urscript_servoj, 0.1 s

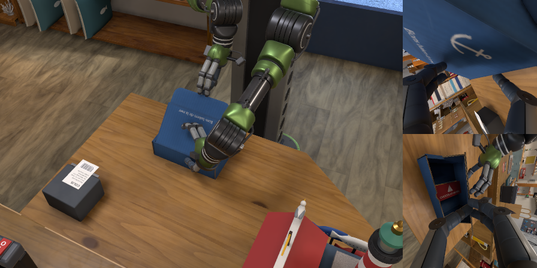R joints -47 -9 118 -10 -101 44, 433 9 195, 80 0 -60, 60 0 80, 0, tips 0 -3 144, 12 5 146, -12 7 146. L joints -5 31 45 26 -76 -134, 565 19 96, -45 -74 -49, 52 23 -82, 85, tips 0 52 146, 12 -49 147, -12 -51 147. Torso joints 781. Base. Camera 1255 443 1014, -59 -33 -73, -46 89 -2
servoj([-0.8167, -0.1523, 2.0657, -0.1692, -1.7546, 0.7734]) # right
rq_move(255) # right
set_thumb([0.000, -0.003, 0.144]) # right
set_index([0.012, 0.005, 0.146]) # right
set_middle([-0.012, 0.007, 0.146]) # right
servoj([-0.0958, 0.5495, 0.7801, 0.4463, -1.3271, -2.3453]) # left
rq_move(84) # left
set_thumb([0.000, 0.052, 0.146]) # left
set_index([0.012, -0.049, 0.147]) # left
set_middle([-0.012, -0.051, 0.147]) # left
set_torso([0.781])
set_base([0.000, 0.000, 0.0000])

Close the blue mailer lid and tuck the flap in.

servoj([-0.8716, -0.2175, 2.0075, -0.2292, -1.5857, 0.8463]) # right
set_thumb([0.000, 0.010, 0.137]) # right
set_index([0.012, -0.008, 0.141]) # right
set_middle([-0.012, -0.003, 0.141]) # right
servoj([-0.0962, 0.5530, 0.7743, 0.4464, -1.3244, -2.3462]) # left
rq_move(83) # left
set_thumb([0.000, 0.051, 0.146]) # left
set_index([0.012, -0.050, 0.147]) # left
set_middle([-0.012, -0.050, 0.146]) # left
set_base([0.000, 0.000, -0.0001])
